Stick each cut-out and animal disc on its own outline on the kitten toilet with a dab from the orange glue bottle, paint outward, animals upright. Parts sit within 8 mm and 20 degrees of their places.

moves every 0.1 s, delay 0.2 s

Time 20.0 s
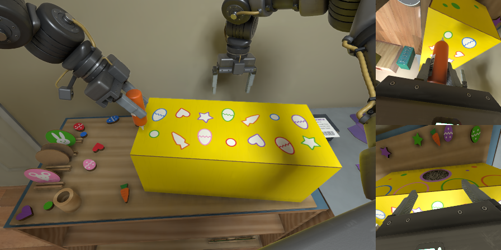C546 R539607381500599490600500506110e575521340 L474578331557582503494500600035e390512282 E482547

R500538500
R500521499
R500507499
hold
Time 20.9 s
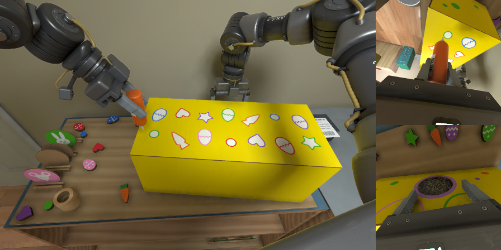C546 R539624380500599489600501506110e575531342 L474578331557582503494500600035e390512281 E482547

R495499487
R494500484
R493500480
R491500476
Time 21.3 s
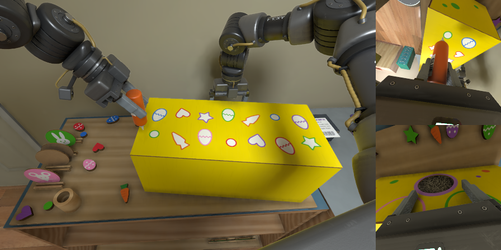C546 R538623378501600490600500505110e577530342 L474578331557582503494500600035e390512281 E482547

R491499474
R492498475
R493499475e503495498
R493501475498498500500
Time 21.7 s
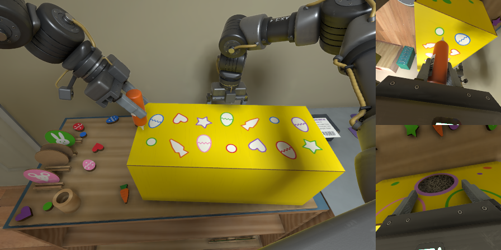C547 R535623371501600491600500503110e579530341 L474578331557582503494500600035e390511281 E482547

R493501475
R493500476
R494500477
R496499482
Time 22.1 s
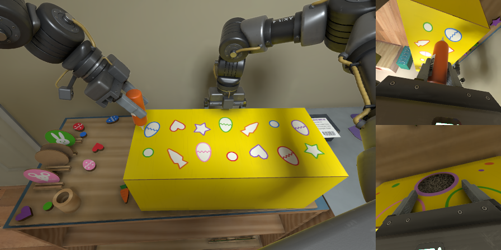C547 R532623363500600491600500502110e580528340 L474578331557582503494500600035e390511281 E482547

R498500487
R499500491
hold
hold
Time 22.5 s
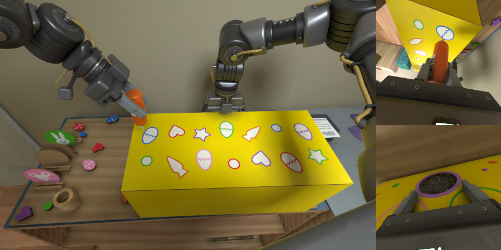C547 R530623360500600491600500503110e580528340 L474578331557582503494500600035e390511281 E482547

hold
hold
hold
hold
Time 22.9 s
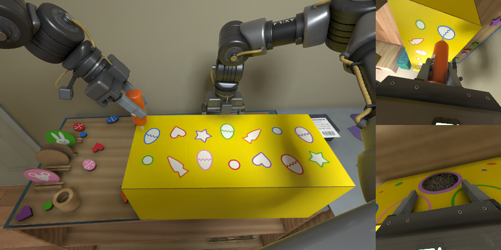C546 R530623359500600491600500503110e580529340 L474578331557582503494500600035e390511281 E482547

R501500501 L501499499500504500500
R501499504 L502499498500511500500
R500494505 L504499498500524500500
R500487504 L505501499500537500500
